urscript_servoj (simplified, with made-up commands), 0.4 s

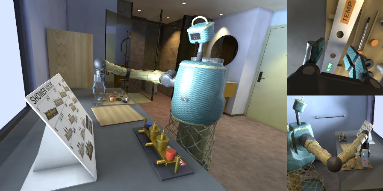R joints 158 94 34 115 -88 -103 -29, 538 -591 62, 0 0 -100, -79 62 0, 69. Torso joints 493. Base. Camera 1194 411 364, -75 -61 -25, -65 76 9
servoj([2.7587, 1.6345, 0.5986, 2.0034, -1.5391, -1.7905, -0.4980])
rq_move(98)
set_torso([0.493])
set_base([0.000, 0.000, 0.0000])

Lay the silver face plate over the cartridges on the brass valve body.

servoj([2.7571, 1.6336, 0.5971, 2.0015, -1.5402, -1.7876, -0.4995])
rq_move(99)
set_base([0.000, 0.000, 0.0002])
